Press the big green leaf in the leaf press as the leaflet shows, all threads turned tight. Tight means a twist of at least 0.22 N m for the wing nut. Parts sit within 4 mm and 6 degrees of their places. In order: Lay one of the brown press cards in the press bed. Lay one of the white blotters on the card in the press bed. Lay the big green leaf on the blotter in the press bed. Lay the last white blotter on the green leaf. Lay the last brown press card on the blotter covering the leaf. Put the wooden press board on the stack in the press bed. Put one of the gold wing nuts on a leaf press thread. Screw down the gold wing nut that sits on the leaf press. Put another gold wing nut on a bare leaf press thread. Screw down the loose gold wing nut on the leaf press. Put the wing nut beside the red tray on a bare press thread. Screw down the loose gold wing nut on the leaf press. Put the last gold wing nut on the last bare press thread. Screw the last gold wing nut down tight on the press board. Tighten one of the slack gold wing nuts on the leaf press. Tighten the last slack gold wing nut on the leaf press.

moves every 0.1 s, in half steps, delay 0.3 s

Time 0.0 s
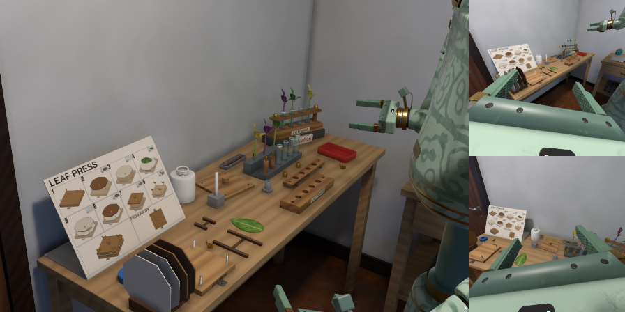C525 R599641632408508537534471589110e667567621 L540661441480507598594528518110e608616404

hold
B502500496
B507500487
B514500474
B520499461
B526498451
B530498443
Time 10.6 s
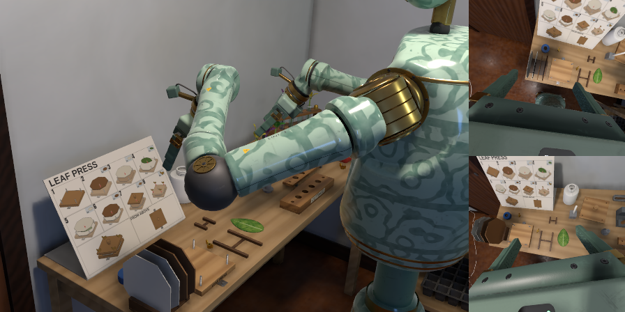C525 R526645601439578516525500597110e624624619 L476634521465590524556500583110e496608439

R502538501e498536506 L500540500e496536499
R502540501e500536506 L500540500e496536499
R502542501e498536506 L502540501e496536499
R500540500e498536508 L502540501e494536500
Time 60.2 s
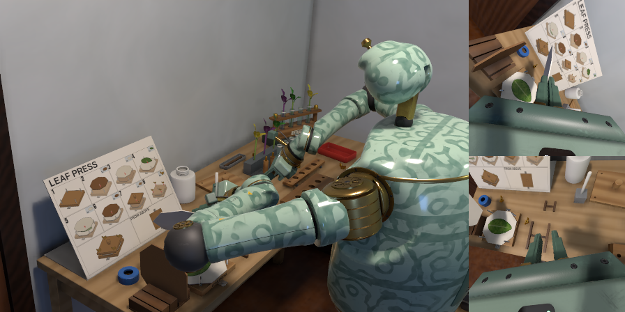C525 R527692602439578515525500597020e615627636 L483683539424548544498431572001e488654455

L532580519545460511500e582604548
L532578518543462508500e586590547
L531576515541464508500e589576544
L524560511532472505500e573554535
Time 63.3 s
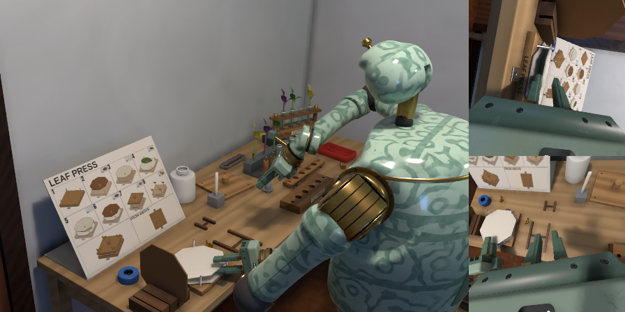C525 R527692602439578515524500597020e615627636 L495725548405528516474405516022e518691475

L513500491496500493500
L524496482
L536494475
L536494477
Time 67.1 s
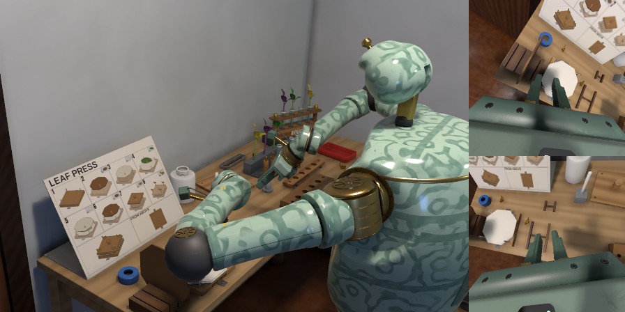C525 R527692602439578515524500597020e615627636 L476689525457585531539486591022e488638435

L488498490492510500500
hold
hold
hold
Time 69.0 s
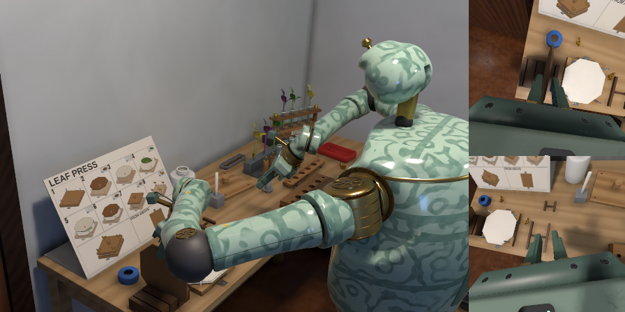C525 R527692602439578515524500597020e615627636 L463700523465591524557500582019e487641438

hold
hold
hold
hold
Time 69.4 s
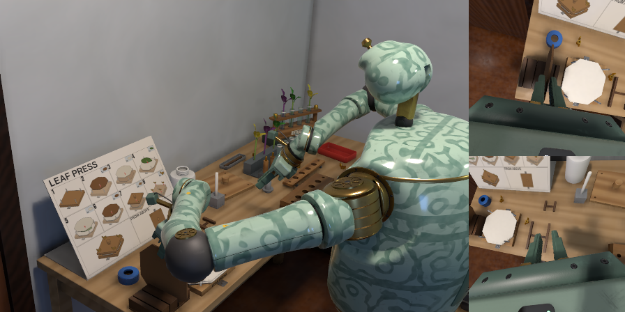C525 R527692602439578515525500597020e615627636 L463700523465590524557500582003e487641438

hold
L500484500
L500468500
L502444501
L504430501502498501500
L509436505510492503500
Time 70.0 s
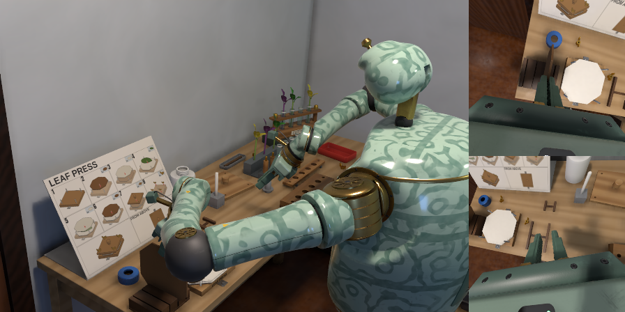C525 R527692602439578515525500597020e615627636 L463696523465590524557500582003e487640438

L516454509520482504500e502478486
L527480516530472504500e504498487
L534498520538464507500
L540510522543462508500
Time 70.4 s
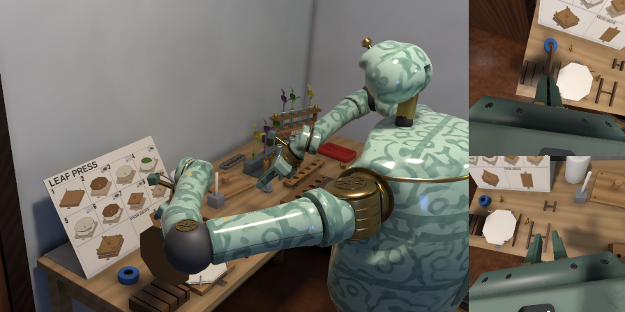C525 R527692602439578515524500597020e615627636 L465684524462588529551494586003e487634436

L540510520545460511500
L540514520545460509500
L538518521545460509500
L535526524543462508500
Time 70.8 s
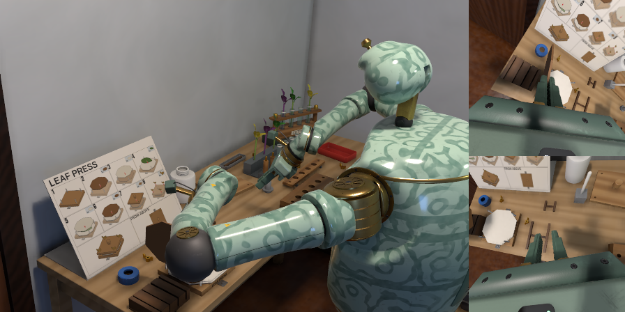C525 R527692602439578515524500597020e615627636 L473685529447574541528469591003e488640435

L532534528543462508500
L531542530543460508500
L533548530545460511500
L535550531545460511500
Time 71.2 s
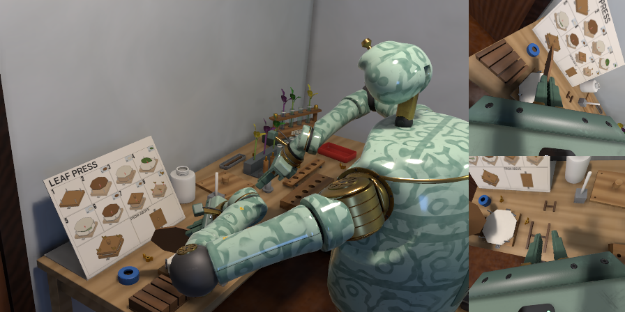C525 R527692602439578515525500597020e615627636 L480691534431556546505441581003e490655442

L534550528545460509500
L534550526545460509500
L536550527545460509500
L536550527545460509500
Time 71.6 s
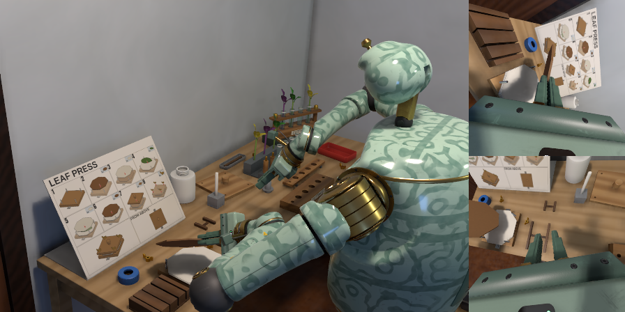C525 R527692602439578515525500597020e615627636 L487701540415537538489418556003e501677454

L533548524541464508500
L526538518531472507500
L518524511520482504500
L507512504510492501500
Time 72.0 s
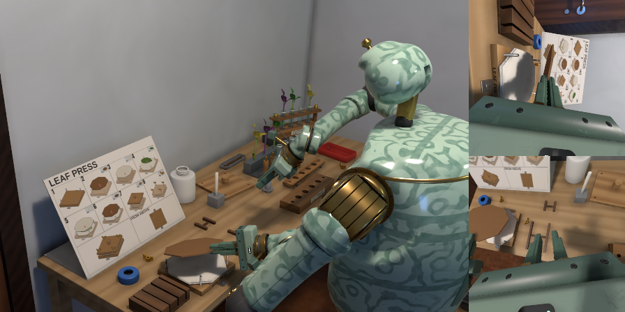C525 R527692602439578515525500597020e615627636 L494712546405521521483404522003e520694467

L502504501
Le493494502
hold
hold
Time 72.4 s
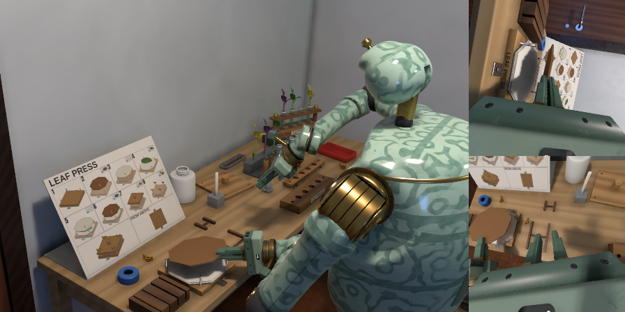C525 R527692602439578515524500597020e615627636 L496715547403518515484402511003e527697471

hold
hold
L498498501502500501500
L497500503
L497510503502502501500
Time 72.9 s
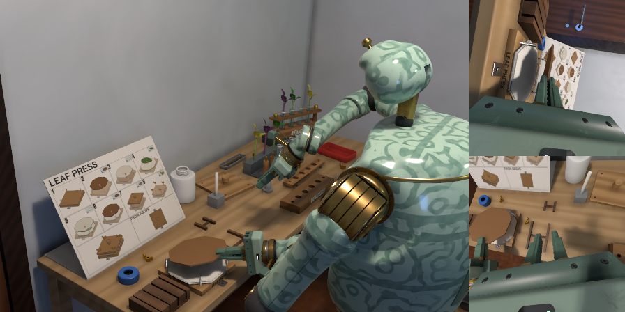C525 R527692602439578515525500597020e615627636 L496715547403518515484402511003e526696471

L498522501502502501500
L498528501502502501500
L500530500
L500522500
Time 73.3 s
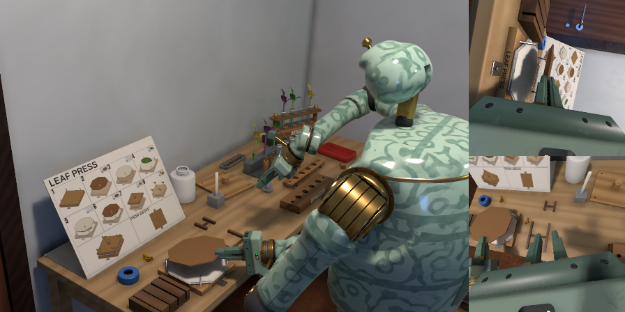C525 R527692602439578515525500597020e615627636 L496717548403517516484402510003e526696471

L502514499500500500519
hold
hold
L500498500
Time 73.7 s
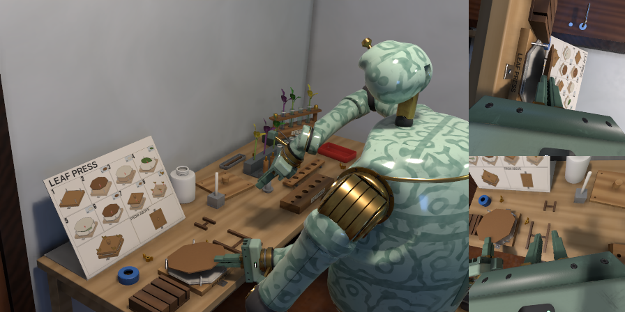C525 R527692602439578515525500597020e615627636 L495722548403517517485402510003e527696472

L500498500501500498500
L500500500497500495500
L500502500493500490500
L501504498487500482500
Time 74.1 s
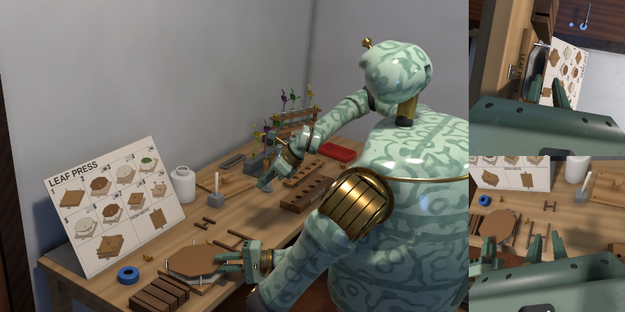C525 R527692602439578515524500597020e615627636 L496723548403517517484402510022e527696472

L502506499484500475500
L505506497482500474500
L505504497484500477500e493496502
L507502496490500485500
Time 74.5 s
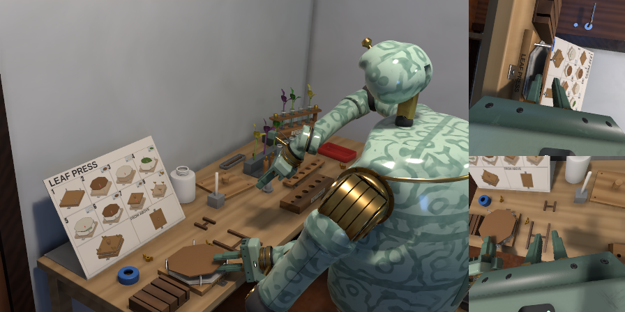C525 R527692602439578515524500597020e615627636 L496724548405528515474405516022e526696471

L511500491495500495500
L524498480
L534494474500500500500
L534494476
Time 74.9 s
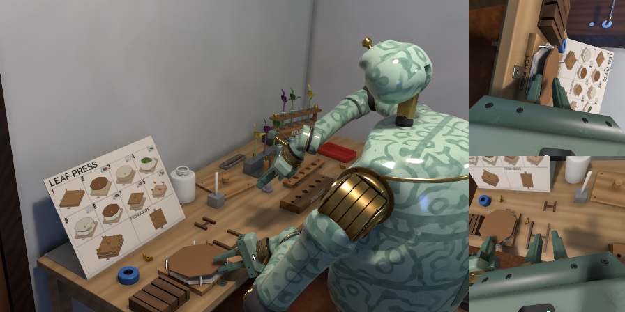C525 R527692602439578515525500597020e615627636 L497725548410543512461411525022e526696471

L526492482
L515496490
hold
hold
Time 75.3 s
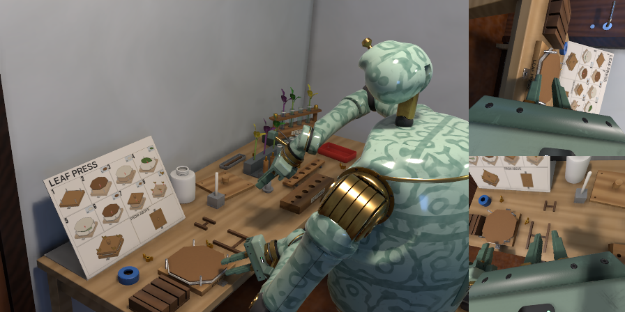C525 R527692602439578515524500597020e615627636 L503724543411543512461412525022e530698467

L500498500
hold
hold
hold
L498486491
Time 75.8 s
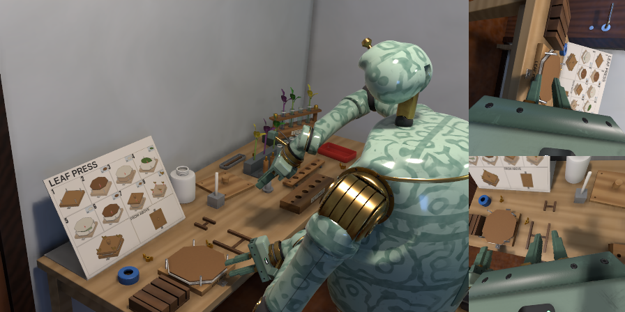C525 R527692602439578515525500597020e615627636 L504723542410543512461411525022e530699466

L495470480
L489452466
L483436456e484494462
L482434455496504501500
L478442460491512504500
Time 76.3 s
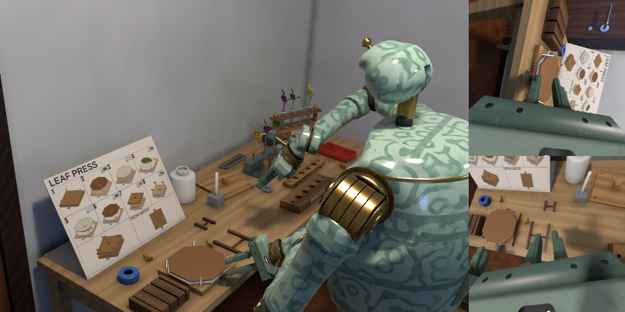C525 R527692602439578515524500597020e615627636 L504719539411543512461412525022e530699462

L477462471486518504500
L476478481482524505500
L475486487477528506500
L474490488477530506500
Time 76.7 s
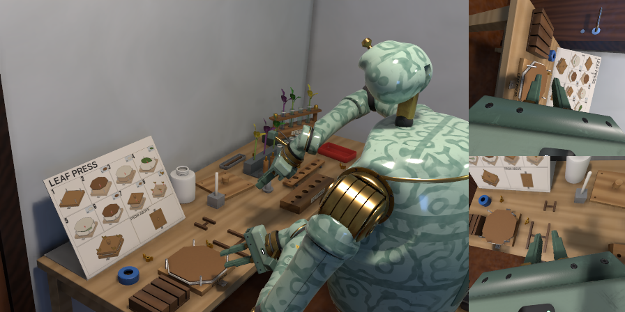C525 R527692602439578515524500597020e615627636 L500707530411543516464412532022e523695453

L475490487478530504500
L475490487476530504500e437434465
L476490489478530504500
L477490487478530504500
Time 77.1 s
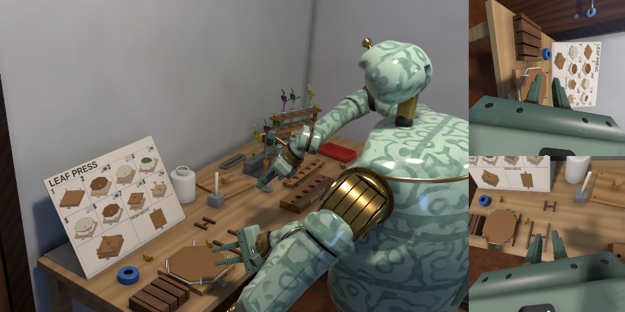C525 R527692602439578515524500597020e615627636 L494704527414542527476418552022e510684445

L477490487478530504500
L477490487478530504500
L477492487480530505500
L477490487480530505500
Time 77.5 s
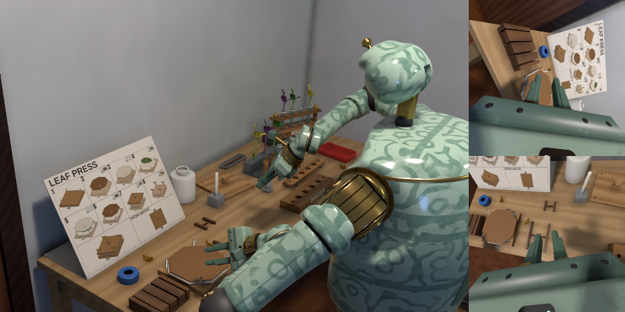C525 R527692602439578515524500597020e615627636 L489702525420545539492428569022e500670438

L477490485478530504500
L479492486478530504500
L479492488478530504500
L477490487477530506500
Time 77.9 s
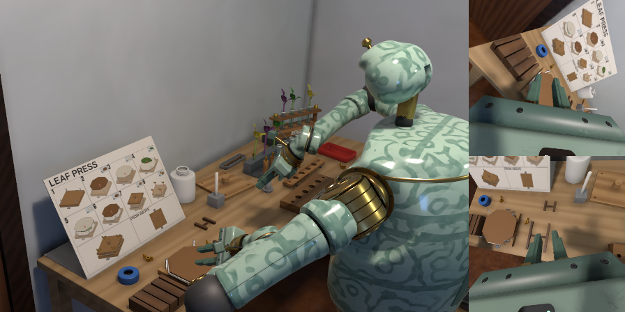C525 R527692602439578515524500597020e615627636 L484700522427549548512440579022e495656429

L477490485478530504500
L479492486478530504500
L479492486478530504500
L477490485478532504500
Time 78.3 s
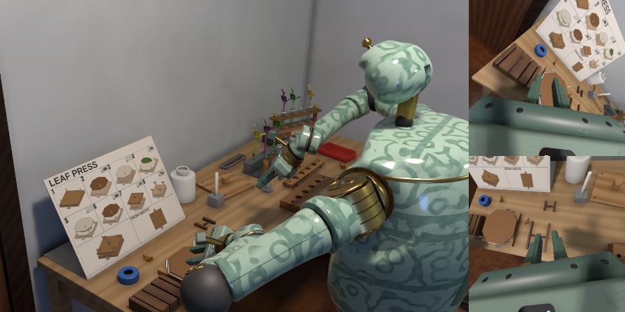C525 R527692602439578515524500597020e615627636 L479698519436555554532455583022e496646421

L478490483478532504500
L478492483477532506500
L478492483477530506500
L480492484478530504500
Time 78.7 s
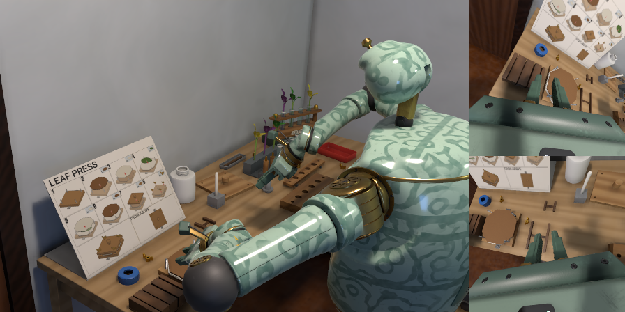C525 R527692602439578515524500597020e615627636 L474696516447563558552470580022e498638415

L479492486478530504500
L478492483477530506500
L478492483477530506500
L482492484480528505500
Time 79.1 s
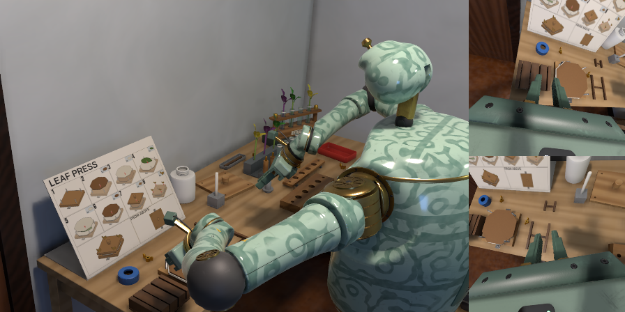C525 R527692602439578515525500597020e615627636 L469695513458570557569485570022e500633412

L487494488485522502500
L492496491491514502500e497486503
L495498496495508503500e497490503
hold
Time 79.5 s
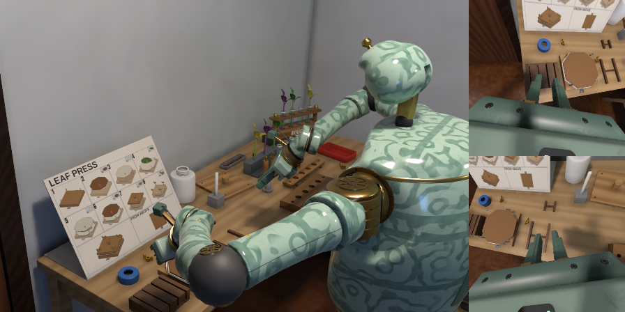C525 R527692602439578515525500597020e615627636 L465693509466577553583497556022e500631412

hold
hold
hold
B502498500
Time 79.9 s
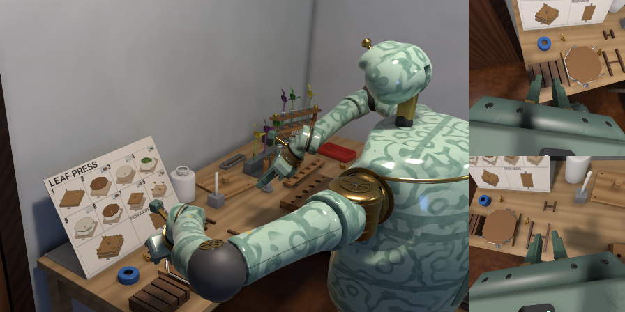C525 R527692602439578515524500597020e615627636 L464693509468579553586500552022e499629412

B506496500
B510493501
L499500502 B514490501
B517486501
B520484501
B524482501
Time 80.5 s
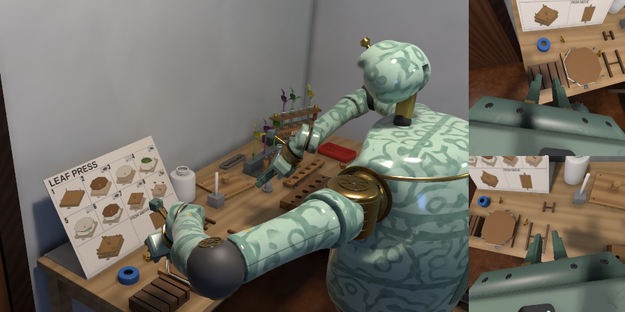C525 R526692605439578515524500597020e614627641 L463693512468579553585500552022e498629417

B526481501
B528479502
B529478502
B530478502
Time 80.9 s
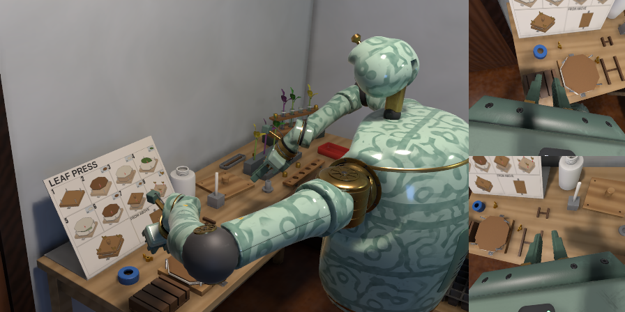C525 R522691616439578515524500597020e609627653 L459693522468579553585500552022e494629428

B529478501
B528478501
B528479501
B527480502
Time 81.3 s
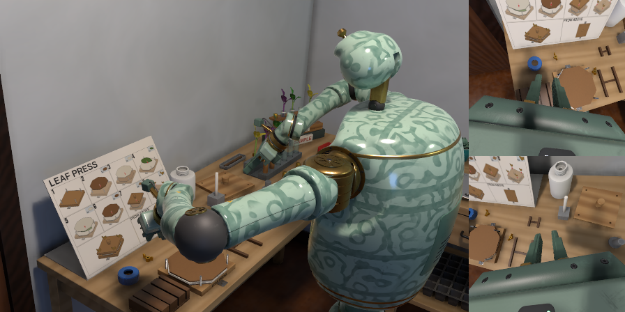C525 R517692631439578515524500597020e604627668 L454693537468579552585500553022e490629442

B524482501
B521484501
B517487501
B514490501
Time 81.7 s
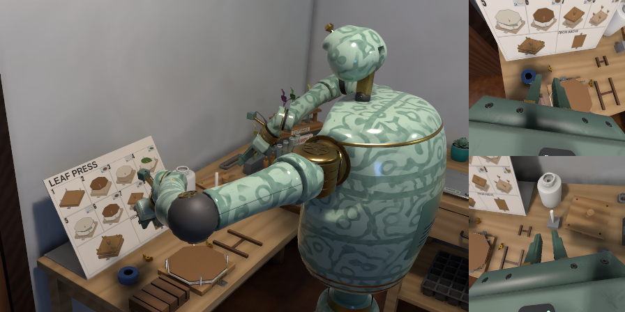C525 R511692644439578514523500597020e599627681 L449693550467579552585500553022e486629455

B510493501
B506495500
hold
hold
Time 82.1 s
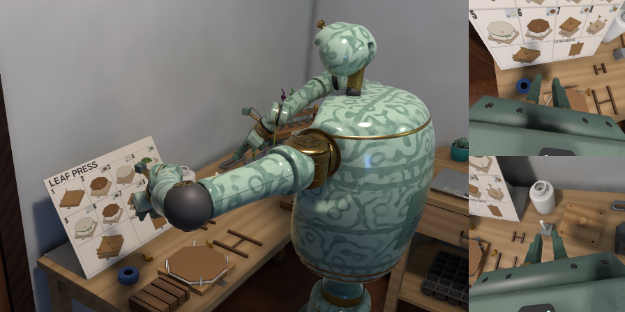C525 R508692652439578514523500597020e596627688 L447693558467579552585500553022e483629462

hold
hold
hold
hold
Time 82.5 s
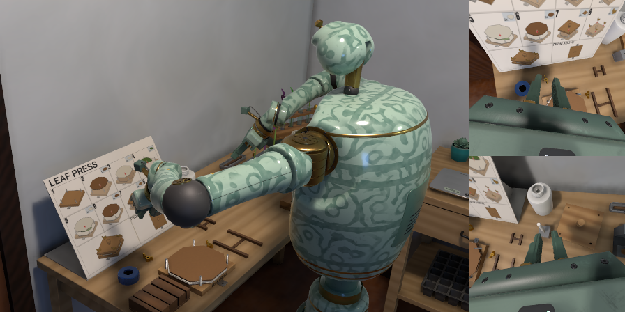C525 R508692654439578514523500597020e596627689 L446693559467579552585500553022e483629463

hold
hold
R499506512500500500535 L509496511500502500500
R498514529500502500500 L520492524500504500500
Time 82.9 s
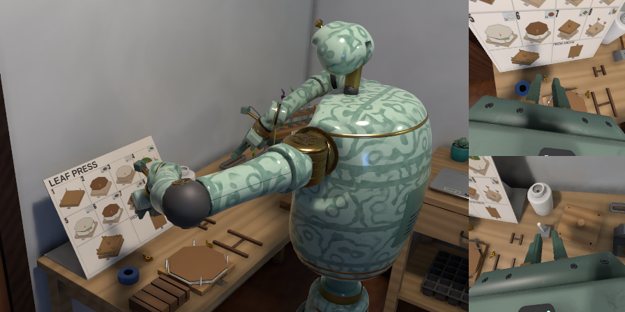C525 R508692654439578514523500597020e596627689 L446693559467579552585500553022e483629463

R497526553500504500500 L535486545500508500500
R494534571501506498500 L546482559500510500500
R493540581501506498500 L542484551500510500500
R493542581498506499500 L526488532
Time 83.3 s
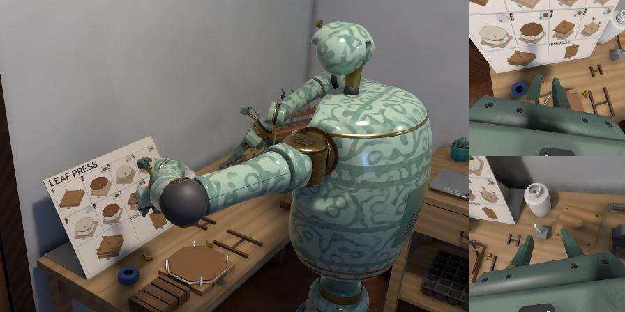C525 R507695659439578515524500597055e598629690 L450691564469579553586500551022e481629466

R495546577500506500500 L513492514
R494554571501508498500 L505496504
R497562555501506498500 L502500501500502500500
R497568539500506500500
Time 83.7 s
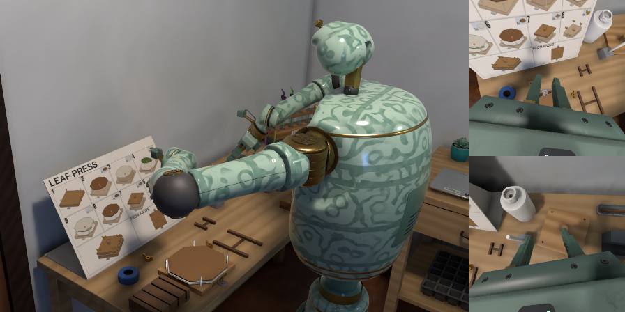C525 R506704677441578518529500596055e601632690 L456689572471579554588500547022e477629472

R500556523
R501536513500504500500
R501516504
R500504500
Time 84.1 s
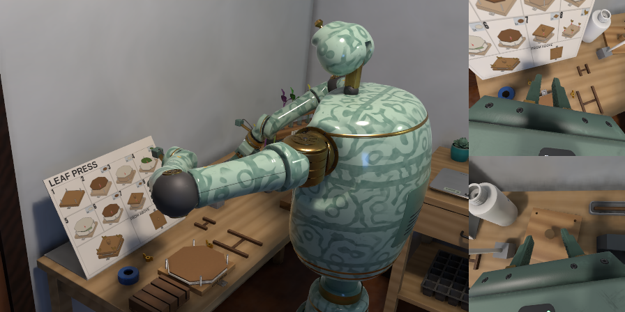C525 R505718686442579520533500595055e598638689 L457689572472579554589500546022e477629472

hold
hold
hold
hold
hold
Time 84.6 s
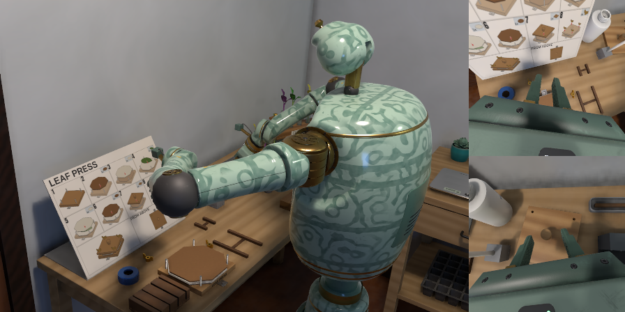C525 R505720687442579521534500594055e598640689 L457689572472579554589500546022e477629472

R498510499
R497524497
R491540495500502500500
R486548498500504500500
R485546502
R484536504
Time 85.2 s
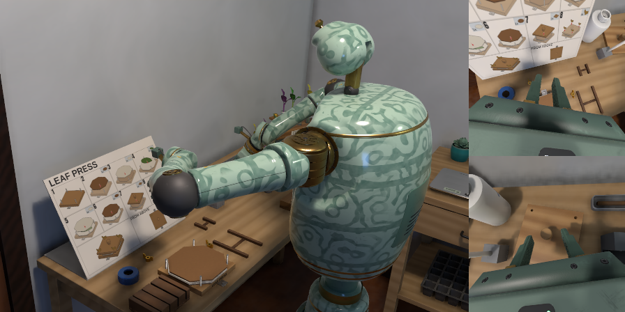C525 R504725686442579521534500594055e596643688 L457689572472579554589500546022e477629472

R486524504
R491512504
R496506501
hold
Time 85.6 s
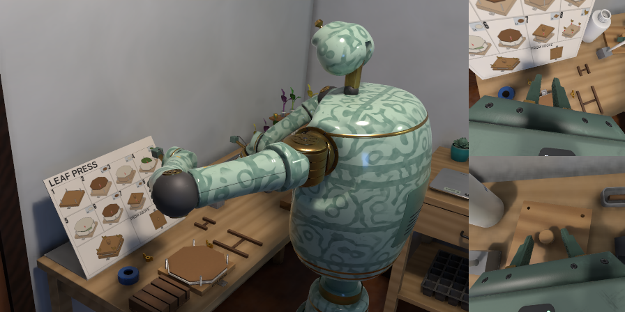C525 R500733687443579521535500594055e591648685 L457689572472579554589500546022e477629472

hold
R502498501500500500460
R502498501500500500460
R500498500500500500460
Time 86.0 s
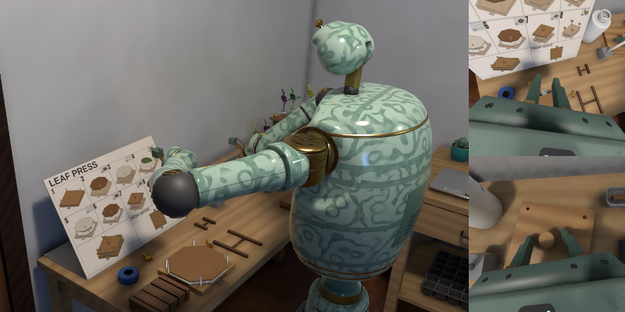C525 R500734687443579521535500594055e590648685 L457689572472579554589500546022e477629472

R501500498500500500473
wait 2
R500490500
R500476500
R500454500
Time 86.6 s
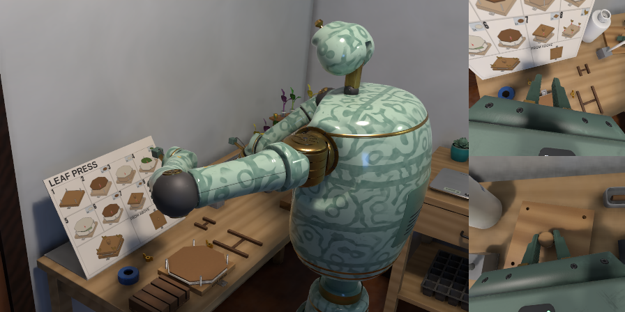C525 R500734687443579521535500594027e590648685 L457689572472579554589500546022e477629472

R503434497
R507416491500496500500
R509406484500494500500
R516406473500492500500
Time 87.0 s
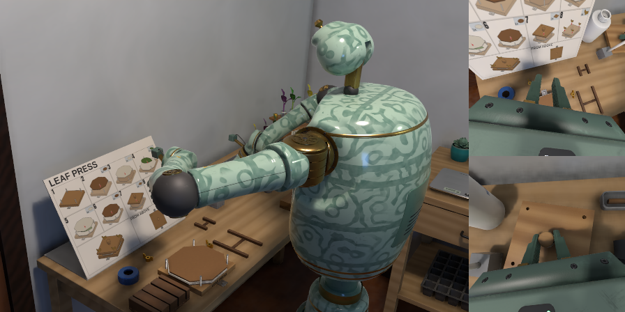C525 R500725687443579521535500594027e592643687 L457689572472579554589500546022e477629472

R526416462500490500500
R536422446499488502500
R546430434500488500500e544466506
R550434427500488500500e542464506
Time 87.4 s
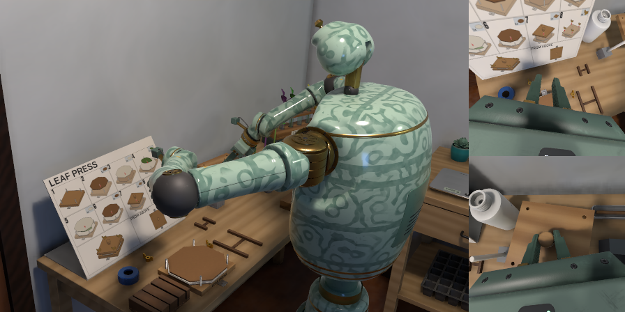C525 R503709683442579519531500595027e599632690 L457689572472579554589500546022e477629472

R547442428500488500500
R537456444500490500500
R523468463500494500500
R514484481
